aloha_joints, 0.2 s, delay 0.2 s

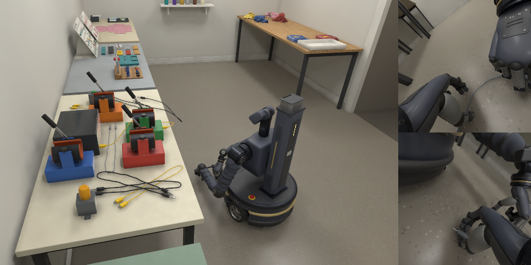R joints 51 17 -91 66 -78 50 109, 423 15 15, -11 0 -99, -26 96 3, 18, tips 15 30 124, 24 63 125, 7 64 125, -10 40 66, -21 39 60. L joints 6 16 -18 90 -152 55 172, 503 148 30, -3 -9 -100, -91 41 -1, 45, tips 15 -17 124, 24 -77 125, 7 -77 126, -10 -40 66, -21 -39 60. Torso joints 48. Base. Camera -997 1495 1711, 65 -56 -52, -64 -77 4
[0.107, 0.284, -0.320, 1.578, -2.654, 0.955, 2.999, 0.47, 0.015, -0.017, 0.124, 0.024, -0.077, 0.125, 0.007, -0.077, 0.126, -0.010, -0.040, 0.066, -0.021, -0.039, 0.060, 0.886, 0.300, -1.584, 1.159, -1.369, 0.869, 1.902, 0.19, 0.015, 0.030, 0.124, 0.024, 0.063, 0.125, 0.007, 0.064, 0.125, -0.010, 0.040, 0.066, -0.021, 0.039, 0.060, 0.048, 0.000, 0.000, 0.000]

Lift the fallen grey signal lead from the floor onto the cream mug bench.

[0.108, 0.284, -0.321, 1.578, -2.653, 0.955, 2.999, 0.47, 0.015, -0.017, 0.124, 0.023, -0.077, 0.126, 0.007, -0.077, 0.126, -0.010, -0.040, 0.066, -0.021, -0.039, 0.060, 0.886, 0.300, -1.585, 1.156, -1.370, 0.869, 1.902, 0.07, 0.015, 0.036, 0.124, 0.024, 0.056, 0.125, 0.007, 0.058, 0.126, -0.010, 0.040, 0.065, -0.021, 0.039, 0.060, 0.048, 0.000, 0.000, 0.001]
